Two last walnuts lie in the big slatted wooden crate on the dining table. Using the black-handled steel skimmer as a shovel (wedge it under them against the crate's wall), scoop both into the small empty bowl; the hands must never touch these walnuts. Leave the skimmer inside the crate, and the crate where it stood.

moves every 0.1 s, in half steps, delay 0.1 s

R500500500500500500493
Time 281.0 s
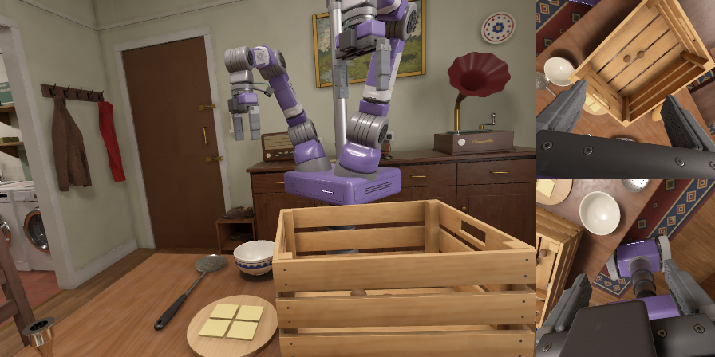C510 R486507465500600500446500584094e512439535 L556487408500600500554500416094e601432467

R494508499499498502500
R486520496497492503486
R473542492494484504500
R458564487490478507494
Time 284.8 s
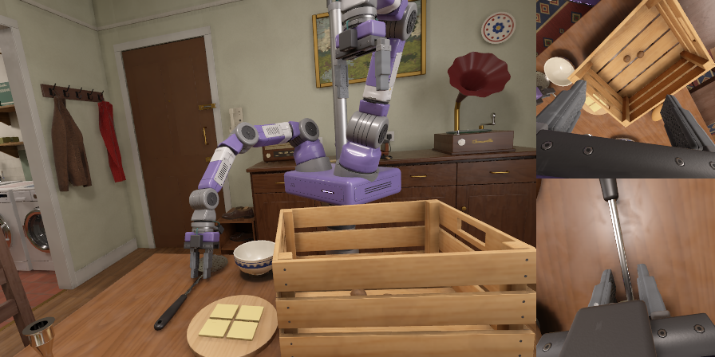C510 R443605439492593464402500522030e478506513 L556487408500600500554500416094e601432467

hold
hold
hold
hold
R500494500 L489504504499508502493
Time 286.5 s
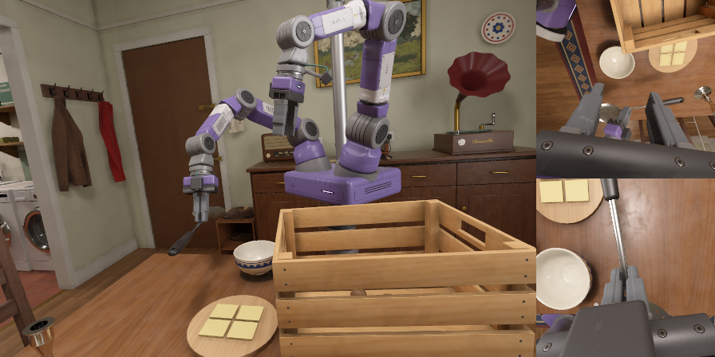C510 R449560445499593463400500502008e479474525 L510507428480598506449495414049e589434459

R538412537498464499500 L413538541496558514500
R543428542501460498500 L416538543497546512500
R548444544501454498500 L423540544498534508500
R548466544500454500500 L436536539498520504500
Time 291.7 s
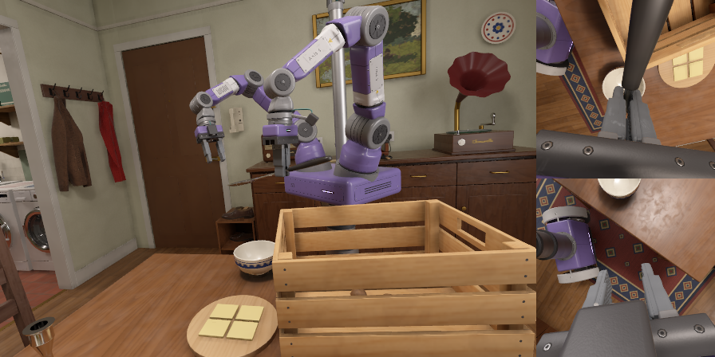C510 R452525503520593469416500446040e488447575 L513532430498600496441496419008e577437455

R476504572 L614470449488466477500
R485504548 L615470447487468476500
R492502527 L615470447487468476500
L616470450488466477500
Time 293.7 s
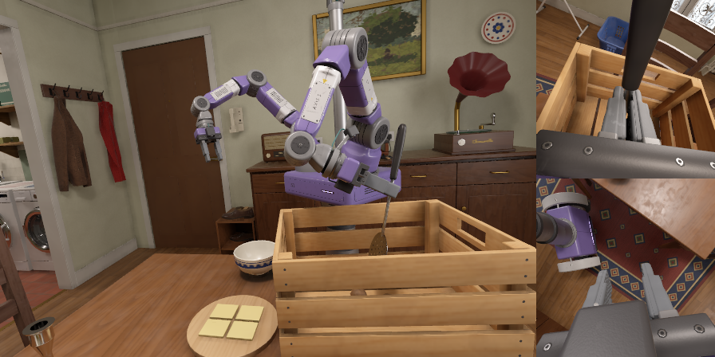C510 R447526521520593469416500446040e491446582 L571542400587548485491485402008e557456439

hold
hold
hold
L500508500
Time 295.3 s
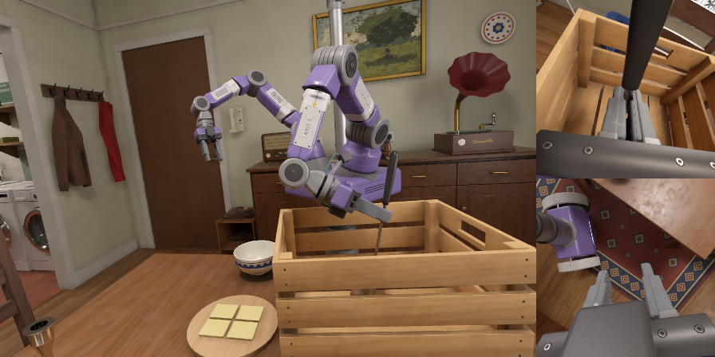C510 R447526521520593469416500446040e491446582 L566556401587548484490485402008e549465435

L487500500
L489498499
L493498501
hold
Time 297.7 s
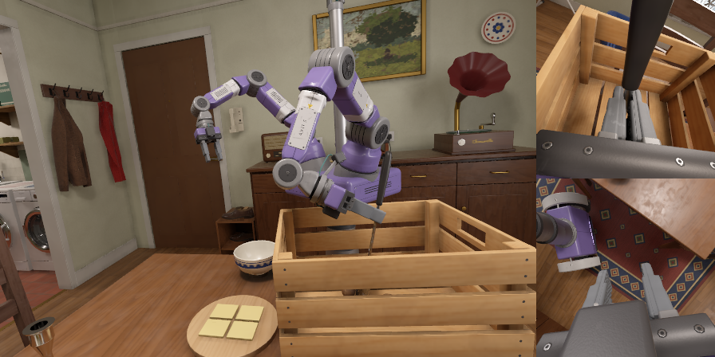C510 R447526521520593469416500446040e491446582 L563556401587547484490485402008e547466436

hold
L499500502
L497500503
L493500506
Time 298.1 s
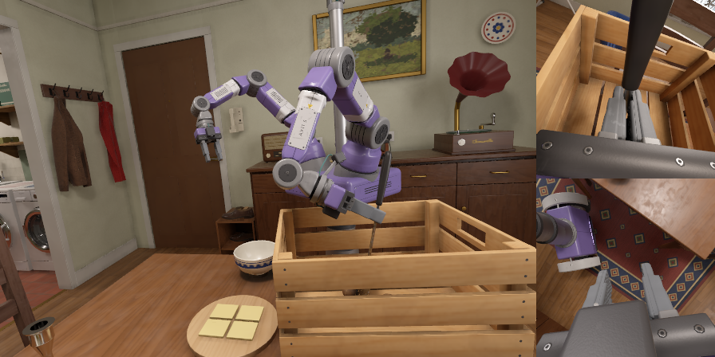C510 R447526521520593469416500446040e491446582 L563556401587547484490485402008e547466436

L492500507
L492500507
L491500509
L490500508
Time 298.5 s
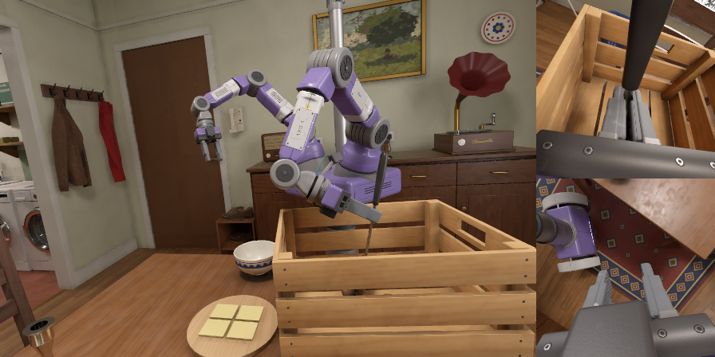C510 R447526521520593469416500446040e491446582 L562556403587547484490485402008e546467436

L490498508
L486498507
L482500505
L479500503
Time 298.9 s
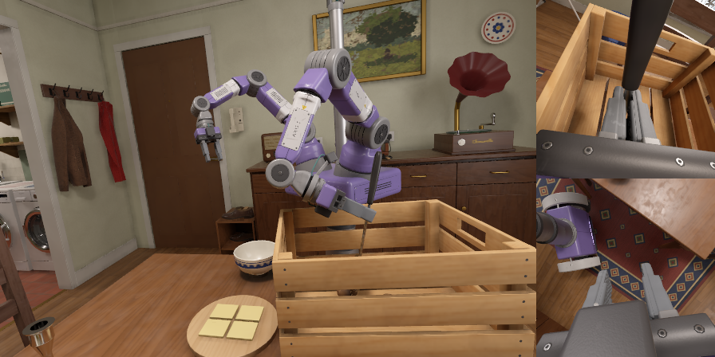C510 R447526521520593469416500446040e491446582 L559556405587547484490485402008e545467437

L477500503
L475500502
L475500502
L475502502500500504500
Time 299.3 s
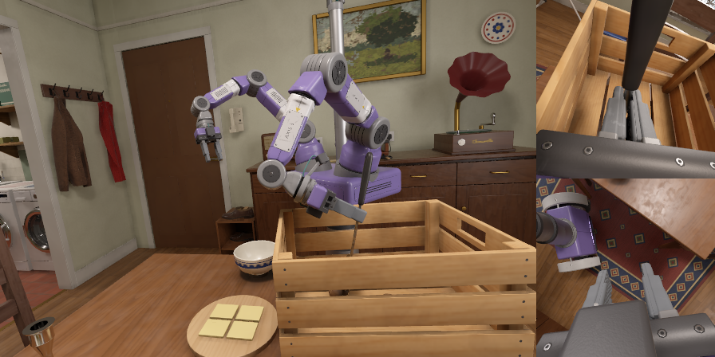C510 R447526521520593469416500446040e491446582 L554556405587547484490485402008e542468438

L475504502501500507500
L477506503500500509500
L478510501500500513500
L480514500502500521500
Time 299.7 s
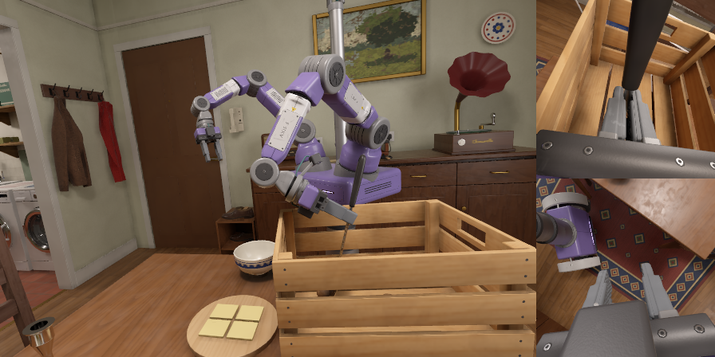C510 R447526521520593469416500446040e491446582 L548557406584552484491485402008e541469438

L487518500502500525500
L493516501501500522500
L495512502501500516500
L497506501
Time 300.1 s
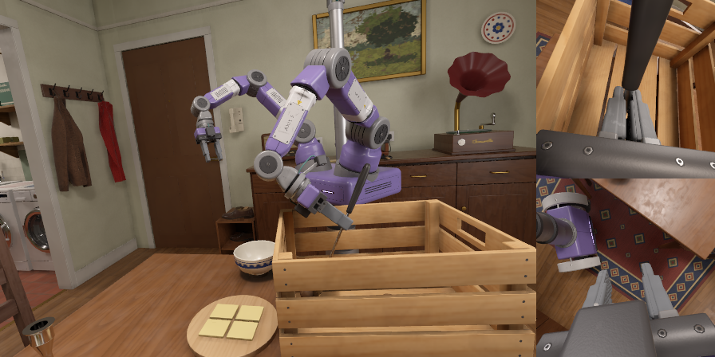C510 R447526521520593469416500446040e491446582 L546561406575564485493485401008e545466438

hold
hold
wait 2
L504504500500500504500
L509512500502500510500
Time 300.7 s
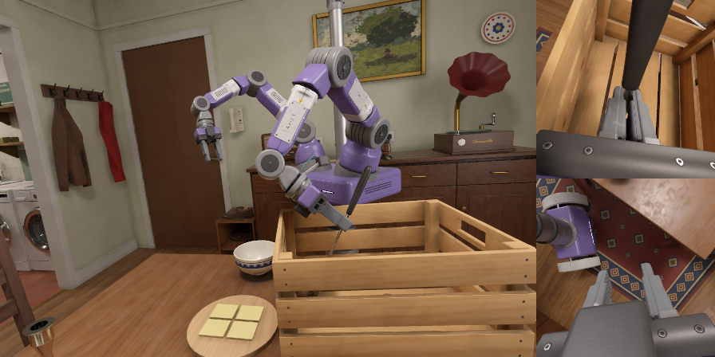C510 R447526521520593469416500446040e491446582 L545561406573567485493485401008e546465437

L517520497501500516500
L524528496503502523500
L529536494505502528500
L531542494506502531500
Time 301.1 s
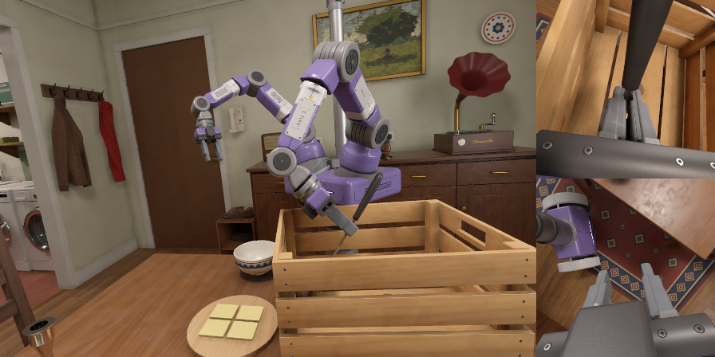C510 R447526521520593469416500446040e491446582 L549566405564576486495486401008e551462436

L528540495505502528500e554486483
L523534497504502526500
L514524498502502519500
L503514499503500512500
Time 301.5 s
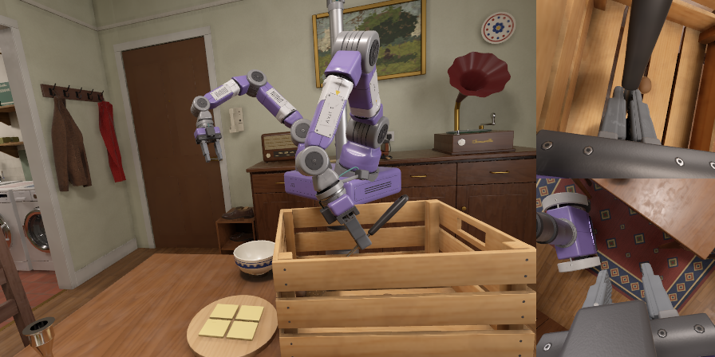C510 R447526521520593469416500446040e491446582 L555574404545589488496488401008e563459433

L493506501
L485502500501500503500
L484502501499500502500
L484502501498500504500
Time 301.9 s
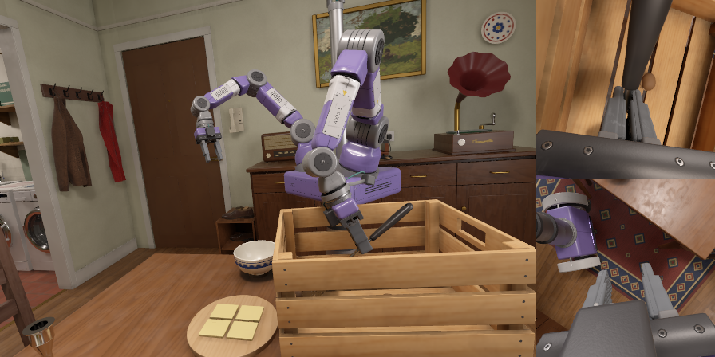C510 R447526521520593469416500446040e491446582 L554576404539591489497489401008e564459432

L488504501499500506500
L494508499501500507500
L501514498501500512500
L507516499500500515500
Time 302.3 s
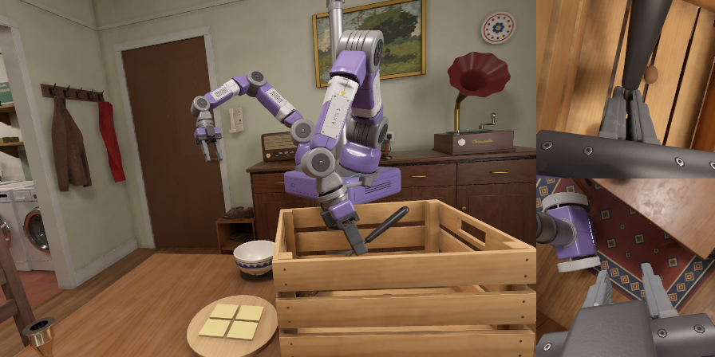C510 R447526521520593469416500446040e491446582 L552577404537592489497489401008e564459432

L512518499500498520500
L514518498501496522500
L517516497501496522500
L516514494501498522500
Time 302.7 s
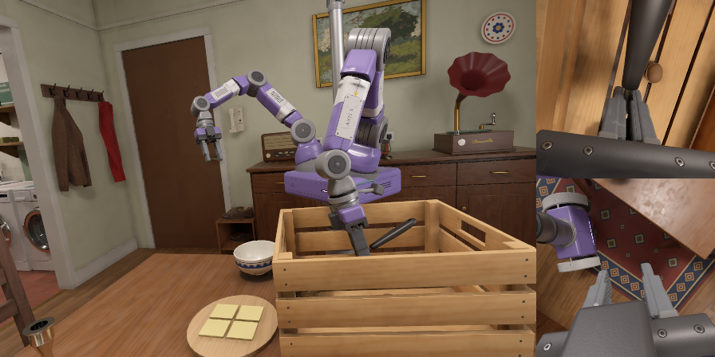C510 R447526521520593469416500446040e491446582 L554582404523597489500489401008e569459430

L513506491500498520500
L512498488501498518500
L508488486501500518500
L507476485501500516500
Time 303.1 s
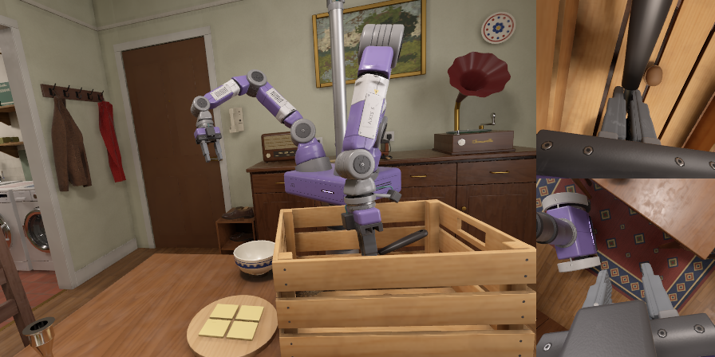C510 R447526521520593469416500446040e491446582 L557584402510599490503490401008e577458429

L506460487501500512500
L502448486500500509500
L503438484501500507500
L503432484501500507500
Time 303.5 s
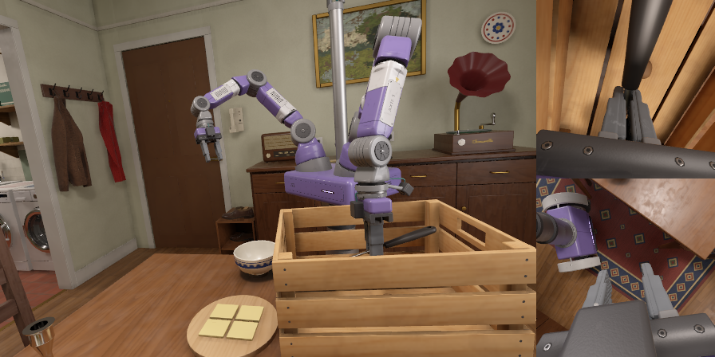C510 R447526521520593469416500446040e491446582 L558575399498600491504491401008e587453432

L502436486
L501446487500500504500
L500462491
L501476494501500503500
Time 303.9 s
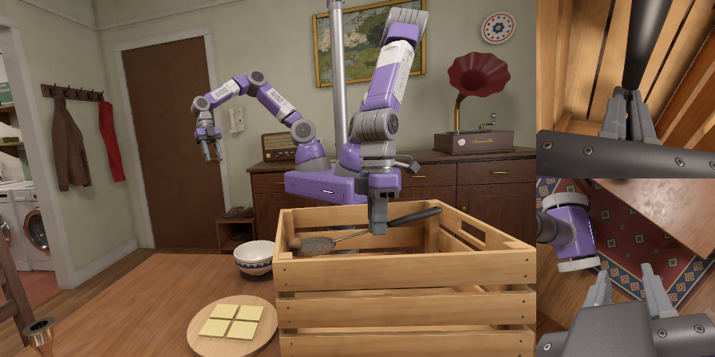C510 R447526521520593469416500446040e491446582 L559563396495599491504491400008e594447439

L499488497
hold
hold
hold
